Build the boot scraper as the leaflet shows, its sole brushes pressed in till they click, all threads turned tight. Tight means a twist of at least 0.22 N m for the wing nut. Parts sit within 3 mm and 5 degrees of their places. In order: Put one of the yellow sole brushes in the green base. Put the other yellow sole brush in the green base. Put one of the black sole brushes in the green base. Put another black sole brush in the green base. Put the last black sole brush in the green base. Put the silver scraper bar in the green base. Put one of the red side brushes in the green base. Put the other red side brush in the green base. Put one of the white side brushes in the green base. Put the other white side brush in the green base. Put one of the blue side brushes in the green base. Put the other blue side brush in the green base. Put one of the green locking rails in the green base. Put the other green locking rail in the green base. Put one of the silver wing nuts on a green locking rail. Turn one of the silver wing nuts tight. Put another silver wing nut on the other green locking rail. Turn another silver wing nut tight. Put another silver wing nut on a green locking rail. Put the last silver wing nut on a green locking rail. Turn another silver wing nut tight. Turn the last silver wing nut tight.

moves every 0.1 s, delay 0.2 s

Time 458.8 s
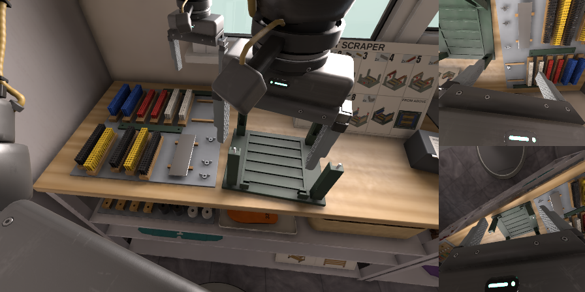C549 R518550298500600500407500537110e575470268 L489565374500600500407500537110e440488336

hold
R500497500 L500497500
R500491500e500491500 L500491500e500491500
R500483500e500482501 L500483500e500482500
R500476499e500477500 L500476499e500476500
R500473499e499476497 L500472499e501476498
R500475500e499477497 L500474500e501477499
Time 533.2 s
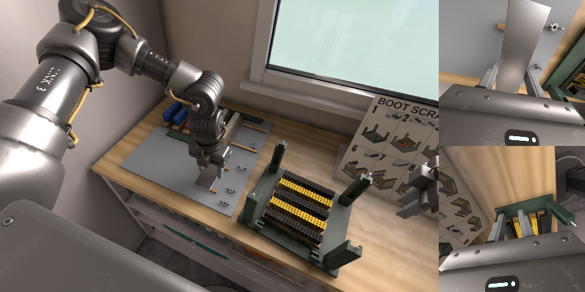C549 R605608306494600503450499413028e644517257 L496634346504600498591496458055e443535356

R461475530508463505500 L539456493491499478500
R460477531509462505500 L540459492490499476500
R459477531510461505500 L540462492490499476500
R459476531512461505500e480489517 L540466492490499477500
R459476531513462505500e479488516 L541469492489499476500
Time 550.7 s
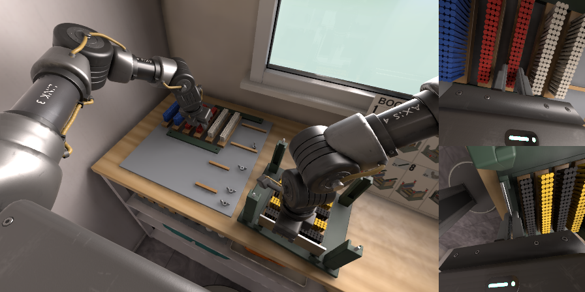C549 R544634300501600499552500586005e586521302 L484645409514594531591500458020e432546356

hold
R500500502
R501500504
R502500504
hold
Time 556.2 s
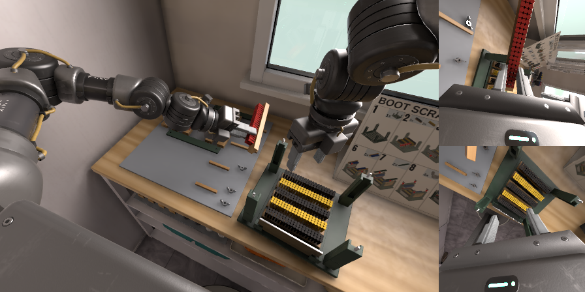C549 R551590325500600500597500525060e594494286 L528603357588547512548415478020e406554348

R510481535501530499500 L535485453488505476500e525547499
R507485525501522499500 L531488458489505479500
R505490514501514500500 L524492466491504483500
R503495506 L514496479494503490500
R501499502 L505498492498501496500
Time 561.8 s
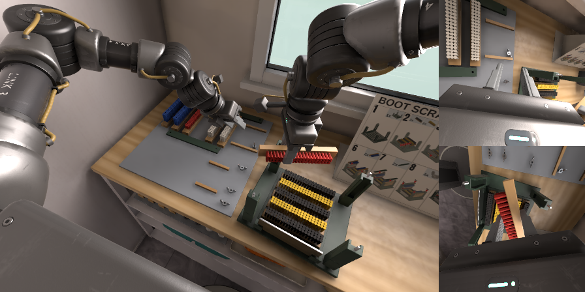C549 R543600334500600500496500600035e578496292 L515615379551582526578469446038e421536353

R488505492500458500500e492501501 L440516527501497518500
R489506493500460499500 L445515532500494512500
R491509494500468499500 L451516539499492506500
R494513496500478500500 L457517544499491502500
R497515498500489500500 L468519539499492500500
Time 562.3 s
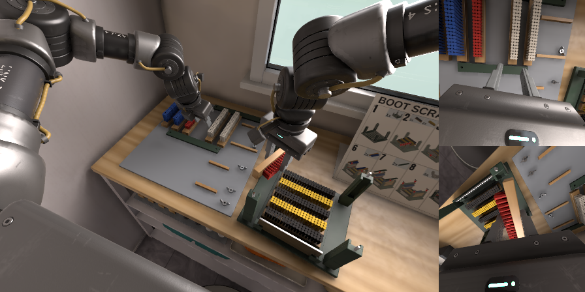C549 R537602330500600501427500568035e574496292 L485624393519593530584500446038e420532352

R500514499500496500500 L479519529499493499500e502512502
R501508500 L491512516
L498503505
hold
R499499499
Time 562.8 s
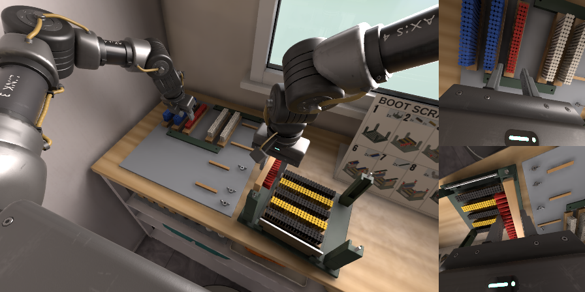C549 R536609329500600500414500552035e572499294 L470633410514594530590500457038e418538352

hold
hold
R500500500502500499500 L501502501
R500501499504500498500e501501501 L501504501
R500502499504500498500 L502509501
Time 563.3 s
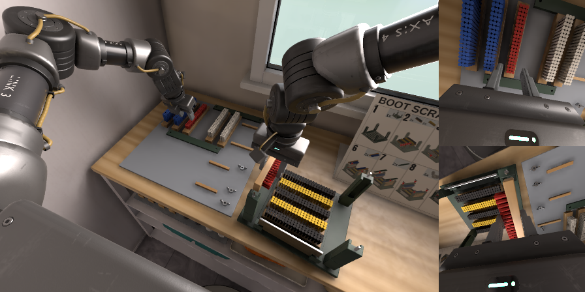C549 R535609329500600501414500552035e572499294 L470633410515594531590500457038e418538353

R500505499504500498500e501506504 L502514503500499500500
R500508500e500508504 L503519505
R501509500501500499500e499507504 L503522507
R501507500e499505503 L503522507
R500504500 L503517506
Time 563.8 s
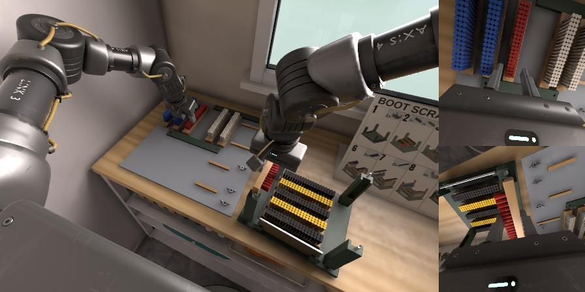C549 R535611329503600507414499552035e572501296 L471638412514594531591500458038e421542354

L501510503
hold
hold
L500499499501500500462
hold
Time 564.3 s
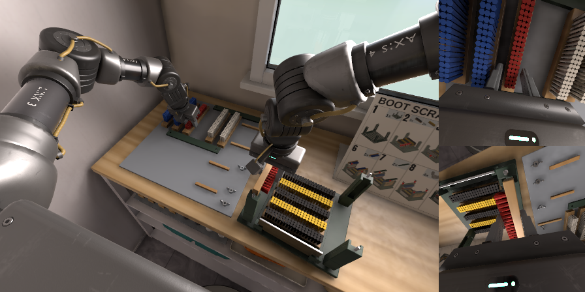C549 R535613329504600507414500552035e572503297 L472646414514594531591500458038e425548355

L500499500500500500500
hold
L501500500
hold
hold
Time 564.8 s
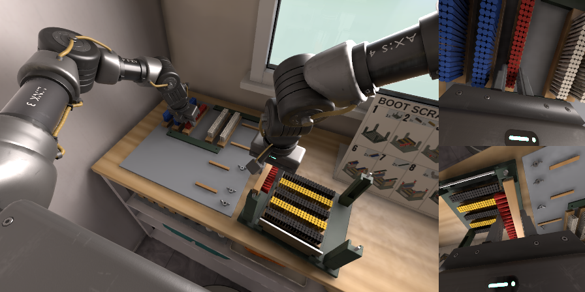C549 R535613329504600507414500552035e572503297 L472646414514594531591500458020e425548355

hold
R500503500
R500507500e504510504
R500513500e507518508
R500518500e505520509
R500522500
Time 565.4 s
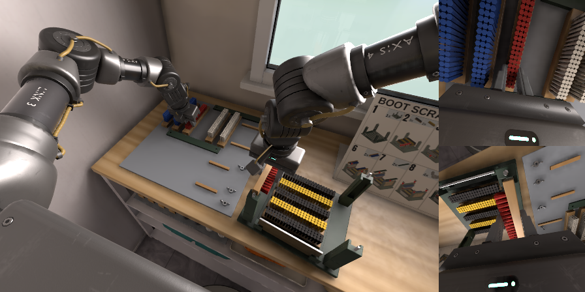C549 R535615329504600507414500552035e573504298 L472646414514594531591500457020e425548355

R499523499
R499524499
R500523500e502523508
R500521500e505526508
R500518500e504521506
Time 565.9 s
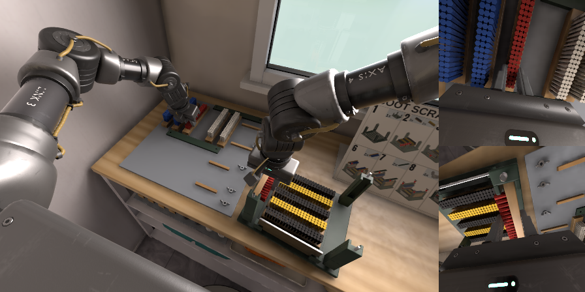C549 R535626329504600507414500552035e573514302 L472646414514594531590500457020e425548355

R500512500
R500506500
hold
hold
hold
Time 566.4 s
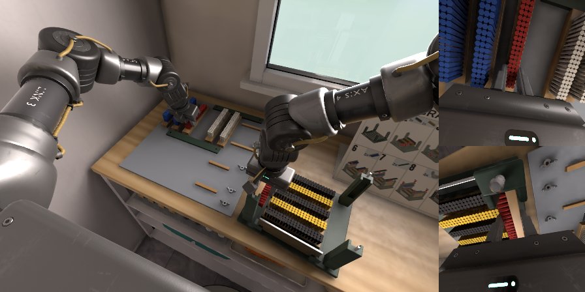C549 R535634329504600506414500552035e575523304 L472646414514594531591500457020e425548355

R500502500500500500513
hold
hold
R500501499501500499500
hold
hold
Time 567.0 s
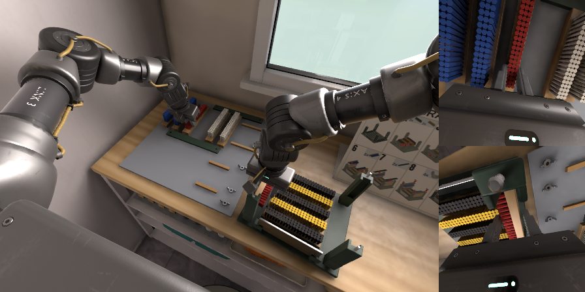C549 R535634329503600506414500552048e575523305 L472646414514594531590500457020e425548355

hold
hold
R500493500 L500495500
R500484500 L500488500
R500470500 L501475499
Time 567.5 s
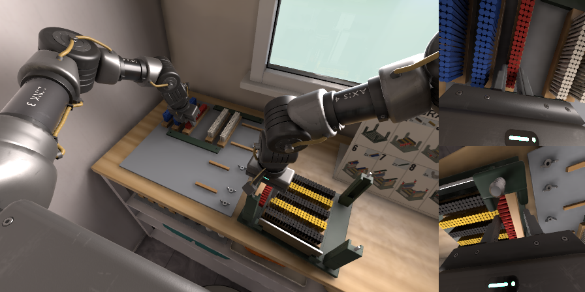C549 R535634329504600507414500551048e574523305 L472646414514594531591500457020e425548355

R500458500 L502466497500500499500
R501452499500502501500 L506463493499500497500
R502452500500505501512 L512465487497501496500
R504458501501514502500 L521470478495502493500
R507467503502524504500 L528475471494503490500
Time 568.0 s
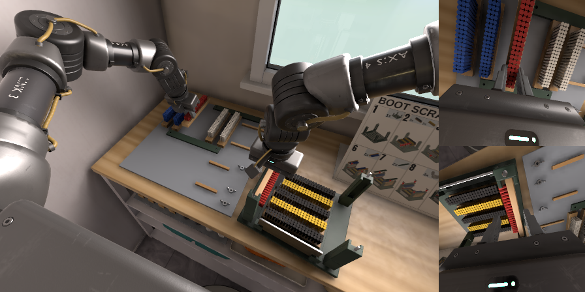C549 R536615329503600507415499553048e577511300 L474631412517594530590497457020e422540354

R512475505503535507500 L534478464493503487500e486492495
R514481506503544509500 L538480460492504486500e489495496
R516484506502549511500 L540480458491504485500e488498496
R516486506501550512500 L540480458491504485500
R516486507500551512500 L539480458491504485500
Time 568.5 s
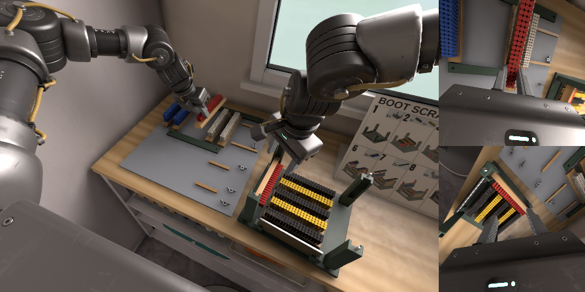C549 R541600331497599511459489591060e588502294 L490619395537591517585474454020e416534352

R515486507499551512500e528504490 L538481458491504486500
R515486507498551513500e527503489 L538480458490504486500
R516486506498550514500 L539480457490504485500
R516485506497550515500 L539480457490504485500
R516485506495550515500 L538480458491504486500
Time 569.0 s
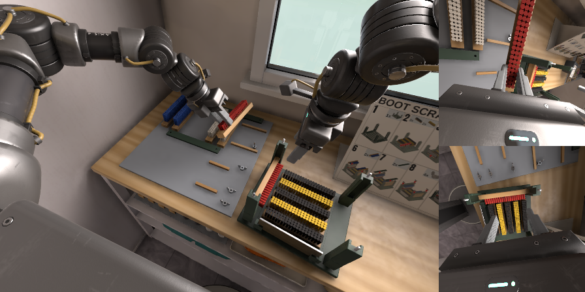C549 R549592335487598517550492586060e604505289 L510609373560580500572447455020e413537351

R516486506494549516500 L538479458491504486500
R515486507493549517500 L538480458490505486500e510513504
R515485507492549517500 L538481458490505486500e513513505
R515485506491548518500 L537481459490504486500e514516505
R515486506491546518500 L535482460490504486500
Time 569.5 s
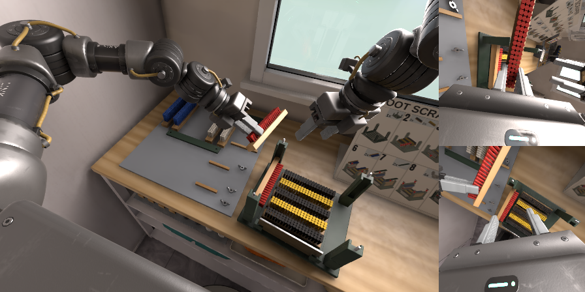C549 R557584338477595523597520513060e618509282 L531598351577561482552424462020e415542352

R514488505490542517500 L531485464491504488500
R511489505492532513500e511503491 L524488473494503491500
R507493503494521509500 L514493484496502494500
R502497501497510504500 L506496492
hold
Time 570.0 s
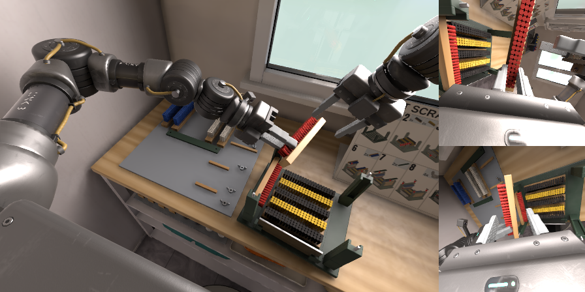C549 R564578341469591528572542444060e627514277 L546590333586542470533410471020e423551354

hold
R500500500500500500500
hold
R499504501
R497510503
R495516506
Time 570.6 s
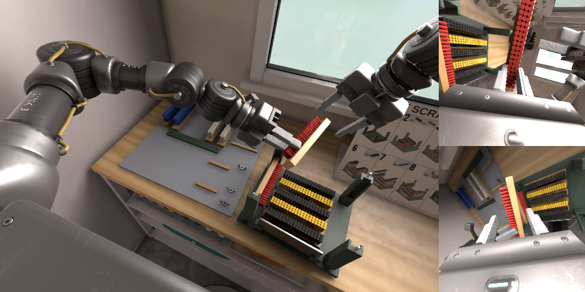C549 R564578342468591528567542439060e628514276 L547590332586540469532409472020e425553355

R494521508
R493523508
R493522507
R495515505
R496510503
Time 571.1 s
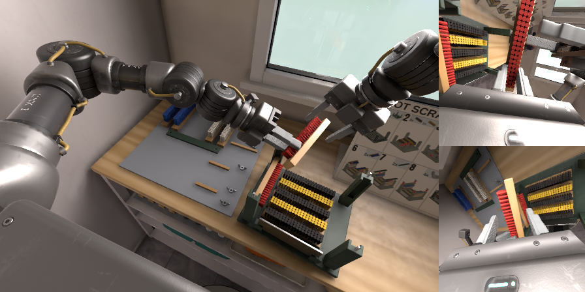C549 R562586345468591528567542439060e626519280 L547590332586540469532409472020e425553355

hold
R499501500
hold
R500500499500500500460
R500500499500500500460
R500500500500500500460
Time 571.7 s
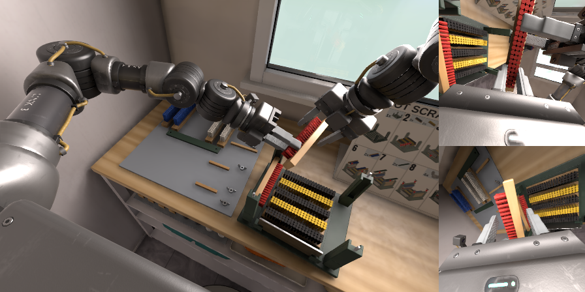C549 R560591346468591528567542439060e625523283 L547590332586540469532409472020e425553355

R500500500500500500460
R500500500500500500464
hold
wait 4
L500500500500500499521
hold
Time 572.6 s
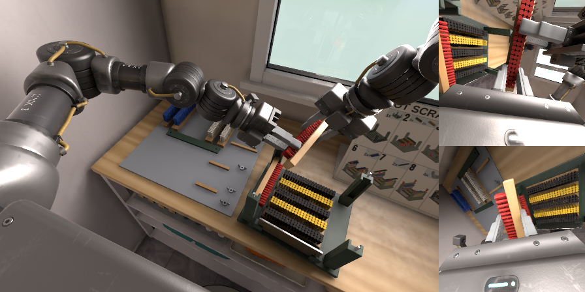C549 R560591346468591528567542439035e625523283 L547590332586540469532409472020e425553355

hold
hold
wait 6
L499499499
hold
hold
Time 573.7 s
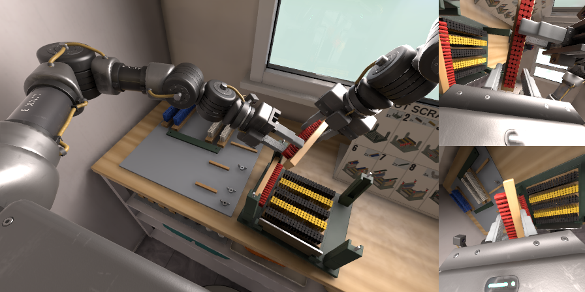C549 R560591346469591528567542439035e625523283 L547590332586539469531409472041e424553355

hold
L493496503
R501500498 L485493506501500501497
R503501497 L475492512502499502500
R504502494500499499500 L469496518503499504500
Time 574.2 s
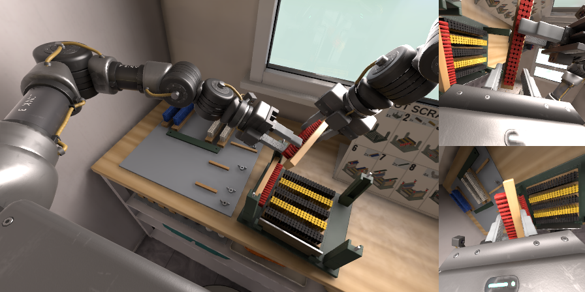C549 R560591346468591528567542439035e624523283 L545589333586540469531409472041e423553354

R509504489498498497500 L470506526506497509500e480480494
R514505484497498495500 L474519532509496513500e490477497
R521508478495497493500 L479528537512495517500e502481500
R525511471494496491500 L481533540513494519500e510483502
R528510467492495490500 L481533542514494520500
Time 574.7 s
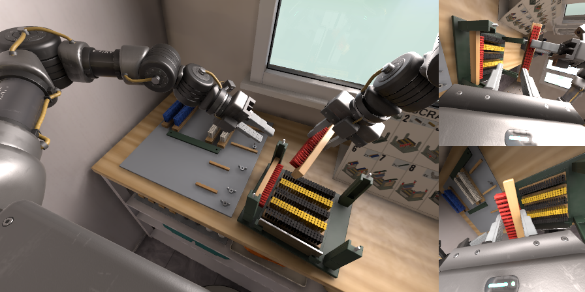C549 R565594341473593525571537440035e627522281 L531593346581555478546418465038e413545351

R529511465492494489500 L479533541514494520500
R530511465492494489500e503486491 L479533541514494520500
R529511466491494489500e500480491 L479533541514494520500
R527511469492495490500e499485494 L479533541513494521500
R522513474493496492500e501496497 L478533541513494521500
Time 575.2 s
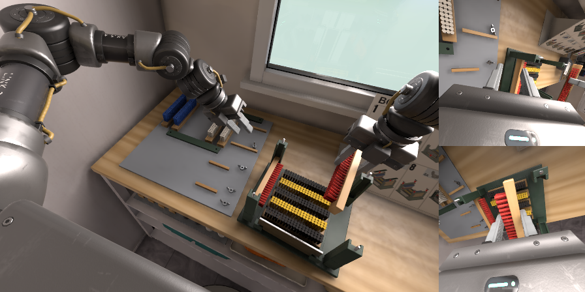C549 R580600324489599510582515444035e630518276 L520610367557582502574450455038e420537353

R515515482495497495500 L479531542513495521500
R509516489497498497500 L479531540512495520500
R504513495498499498500 L483530532510496517500
R501509499 L487528523508497512500
R499505500 L493518511505498507500
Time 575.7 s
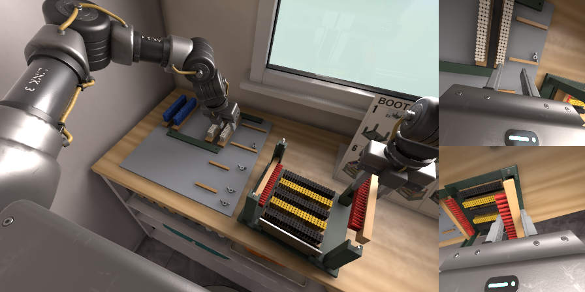C549 R589607313500600501586501448035e631516274 L508627389523594525589490456038e437535356

L498507503
hold
hold
hold
R501500501 L500502501
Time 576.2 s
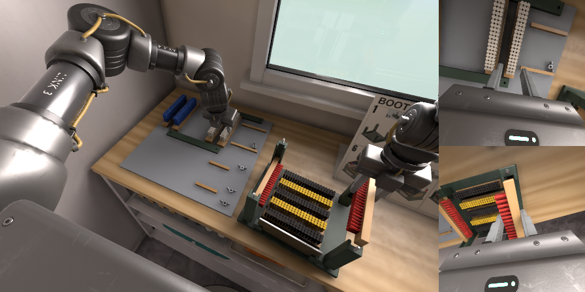C549 R589609313500600500586500449035e631518275 L506633393514594531590501457038e444538357

R501501501 L500504501
R501504501 L501508502
R500506501 L502512504
R500508501 L503518506
R500508500 L504521507
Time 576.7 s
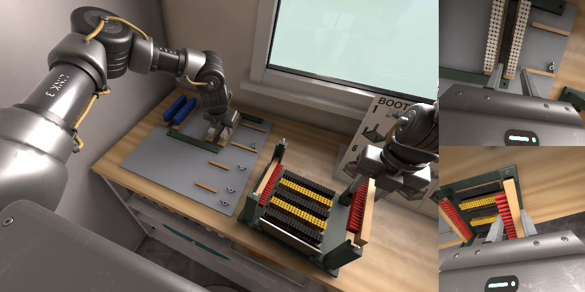C549 R589610314500600500586500449035e631519275 L506635394514594531591500458038e445540357

R500507500 L504521506
R500504499 L503516505
L501510503
R500500500 L500503501500500499500
hold
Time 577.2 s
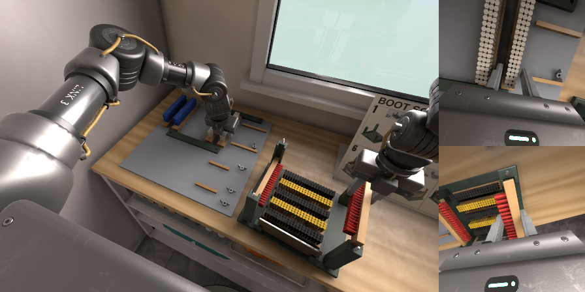C549 R589614314500600500586500449035e631521276 L508645397514594531591500457038e448547357

L500499500500500500462
hold
hold
hold
hold
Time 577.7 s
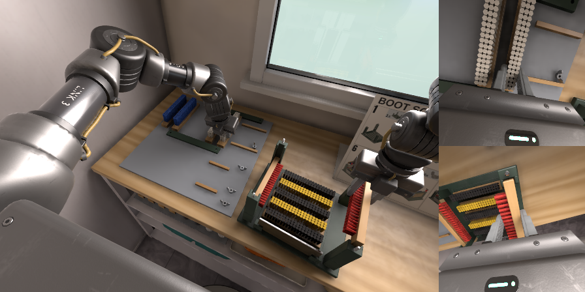C549 R589614314500600500586500449035e631522276 L508645397515594531590500457021e449548357

hold
R500502499
R500507499
R500513499
R500518500
R500522500
R500523500
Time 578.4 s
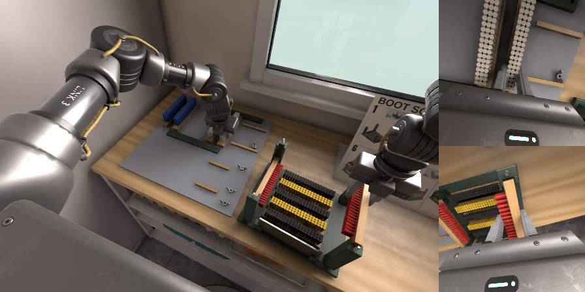C549 R589617314500600500586500449035e631524277 L508645397515594531590500457020e449548357

R500524500
R499523499e498513505
R499521499
R500517500501500500500
R500511500
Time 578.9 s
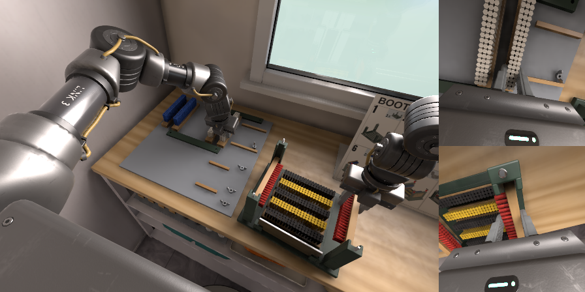C549 R589629314500600500586500448035e631532280 L508645397515594531590500457020e449548357

R500506500 L500500499
R500502500
hold
hold
R500502500500500500513
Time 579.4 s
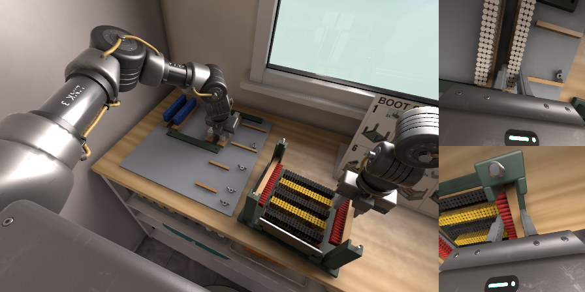C549 R589634314500600500586500449035e631535281 L508645397515594531590500457020e449548357

hold
hold
hold
hold
hold
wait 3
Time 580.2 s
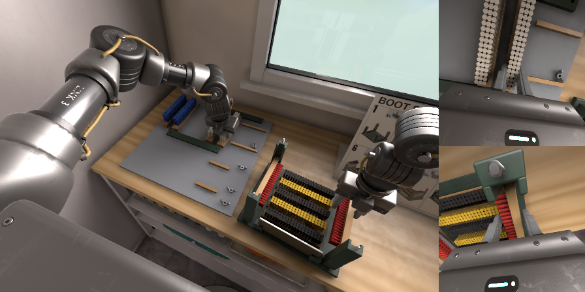C549 R589634314500600500586500449048e631535281 L508645397515594531590500457020e449548357

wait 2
R500497500 L500492500e501492500
R500493500 L500482500e499486500
R500485499 L502468498500500499500e494476499
R500479499 L504457494499500497500
R500472499 L511451485499499493500
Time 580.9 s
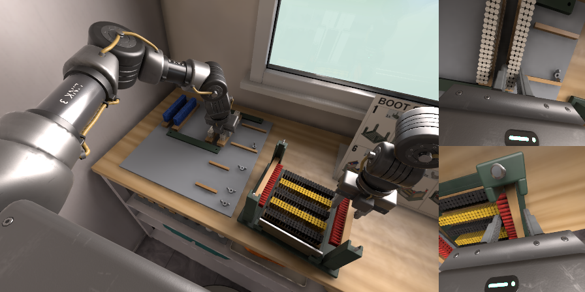C549 R589633314500600500586500449048e631535280 L508642397515594531590500457020e448545356

R499469499 L518454475498499489500
R499466500 L525457465496499485500
R499466501 L531458458494499482500
R498469504501500502500 L534460454493498480500
R496472507502499504522e500481492 L536460453493498480500e485494498
